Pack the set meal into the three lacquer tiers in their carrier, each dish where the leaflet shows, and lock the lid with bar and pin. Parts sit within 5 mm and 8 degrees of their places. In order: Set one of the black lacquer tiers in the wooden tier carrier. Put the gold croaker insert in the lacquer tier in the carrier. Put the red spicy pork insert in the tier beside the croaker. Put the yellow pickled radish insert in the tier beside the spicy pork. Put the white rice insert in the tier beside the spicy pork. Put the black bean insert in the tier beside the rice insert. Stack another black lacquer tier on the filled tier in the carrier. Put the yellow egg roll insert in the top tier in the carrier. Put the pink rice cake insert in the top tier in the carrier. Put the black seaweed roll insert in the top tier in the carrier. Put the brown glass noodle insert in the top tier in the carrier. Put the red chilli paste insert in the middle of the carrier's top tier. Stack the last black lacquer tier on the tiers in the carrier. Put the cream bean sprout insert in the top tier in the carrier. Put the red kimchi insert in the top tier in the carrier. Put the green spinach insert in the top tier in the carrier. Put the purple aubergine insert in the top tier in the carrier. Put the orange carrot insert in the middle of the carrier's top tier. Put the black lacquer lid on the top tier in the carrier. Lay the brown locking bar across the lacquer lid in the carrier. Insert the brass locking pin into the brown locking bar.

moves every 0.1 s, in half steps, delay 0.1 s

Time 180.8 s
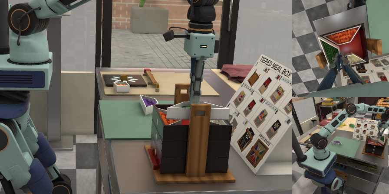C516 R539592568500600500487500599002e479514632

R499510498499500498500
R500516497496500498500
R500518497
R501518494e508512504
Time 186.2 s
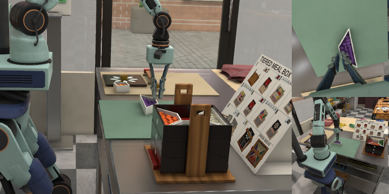C516 R519628697500600500401500487011e461492692

R499522498
R500516500e506510508
R500510500
hold
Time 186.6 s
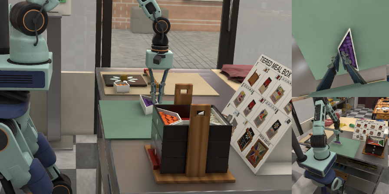C516 R519632697500600500401500487011e463494693

hold
R500502500500500500489
hold
hold
hold
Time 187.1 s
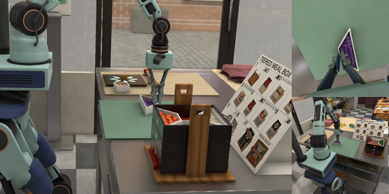C516 R519632697500600500401500487003e463495693

hold
hold
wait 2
R500484500
R500464500
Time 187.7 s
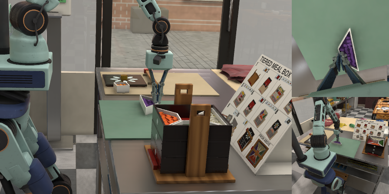C516 R519632697500600500401500487002e463495693

R502436499
R503416490500504500500
R510414453500518500500
R516424415500534500500
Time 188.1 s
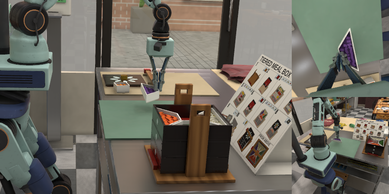C516 R519617695501600501401501490002e456488691

R520434390500542503500e486478465
R521440384498542501500e494486469
R524442382498542501500e499490466
R523446380500542500500e504494465
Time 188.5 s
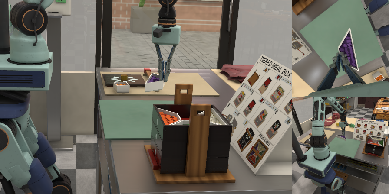C516 R523603671500600501402500520002e452482682

R524446382500542500500
R521446384498540501500
R523444380497540500500
R523446380499540498500
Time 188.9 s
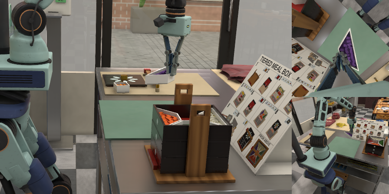C516 R528591646500600501413500549002e454482674

R523446380500542500500
R523450380500542500500e538524464
R525452376498542501500
R523458375497540500500
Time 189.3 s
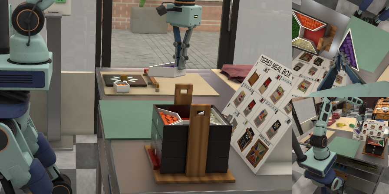C516 R533579620500600501433500574002e460485666

R522470373499540498500
R522484373499542498500
R521508374499544498500
R515534386499544498500
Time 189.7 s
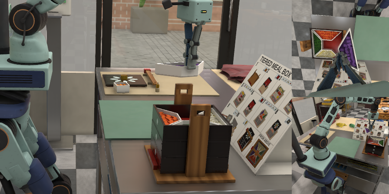C516 R538574592500600500459500591002e471495652

R501566434499536498500e529546466
R492586483499528498500e519524506
R490572510497520500500e511508522
R492544513500512500500
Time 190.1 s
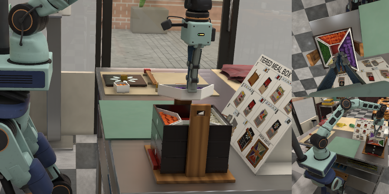C516 R538589580500600500484500599002e477506642

R495520506500504500500
hold
R500498503500500500500
hold
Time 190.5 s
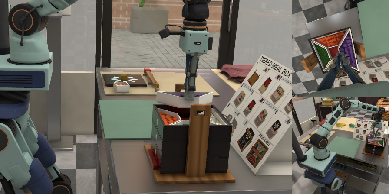C516 R537593581500600500487500599002e478506644

R500500500
R500508503499500498500
R499516506
R500516507500500497500
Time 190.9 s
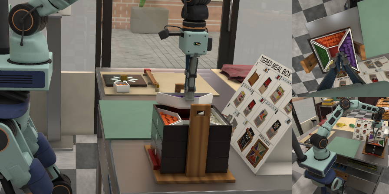C516 R537594582501600499487501599002e478505645

R500516507
R501518504
R500520503
R498528501500500500500
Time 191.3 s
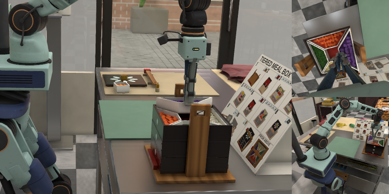C516 R537598583502600499487501599002e478506646

R498534501
R500530503
R500522503
R498512501
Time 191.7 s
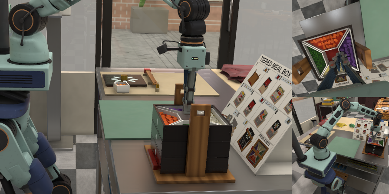C516 R537604583502600499487501599002e479507646

hold
hold
R500502500500500500510
R500502500500500500505
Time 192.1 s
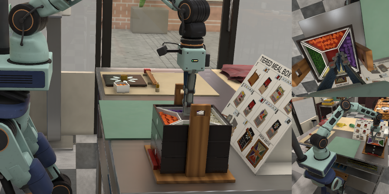C516 R537605583502600499487501599002e480508645

hold
hold
R501496502
R501482502
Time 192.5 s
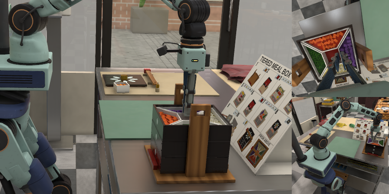C516 R537605583502600499487501599010e480508645

R483468500
R453462500499498498500e474456519
R428464517500496500500e460440533
R414472545500496500500e445428546
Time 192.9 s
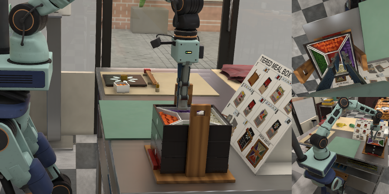C516 R530599583502600499486502599011e477503647

R419484576501496502500e439430558
R440496603500496503500e442442566
R459506616500496503500e446452568
R470512620500496503500e451464562
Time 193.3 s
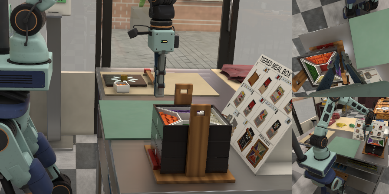C516 R515597601503600499483502599011e464488660

R472518619501496502500e455472556
R473522620501496502500
R475522619501496502500
R476522621
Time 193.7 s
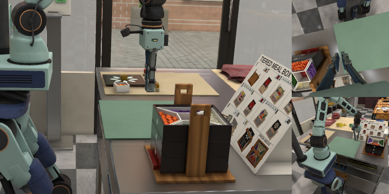C516 R509601627502600499481502598011e453481672

R477522622501498502500
R474522622501496502500
R475522619501496502500e468494541
R475522619501496502500e472500543
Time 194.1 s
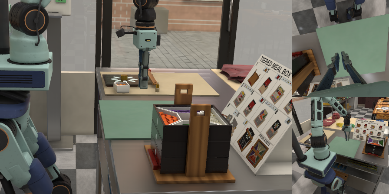C516 R503606654502600499478501598011e444477681

R477524622503496500500e474502542
R476524621503496500500
R475524619
R475524619501498502500
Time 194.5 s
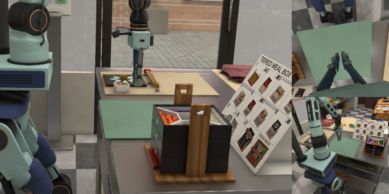C516 R498611680501600499476501597011e438478691

R474524622501496502500
R475522619503496500500e481518552
R476522621503496500500
R475524619
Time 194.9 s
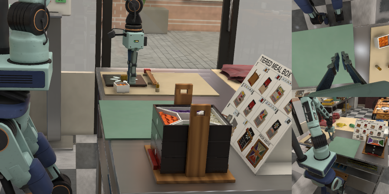C516 R493616706501600499473501596011e434481702

R476524621503496500500
R476524621
R477522612502496499500
R477520602e480534550
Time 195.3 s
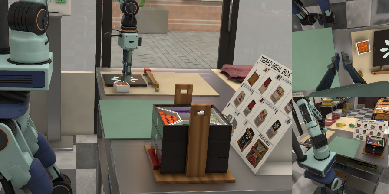C516 R488621732500600499471501596011e430487714

R483514580503498500500e484528539
R490510553
R496506528
R498502511
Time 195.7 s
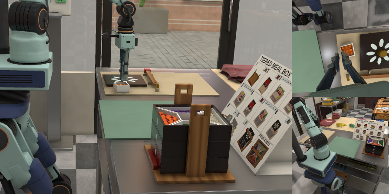C516 R485624748500600500470500595011e426493723

hold
hold
hold
R499508498
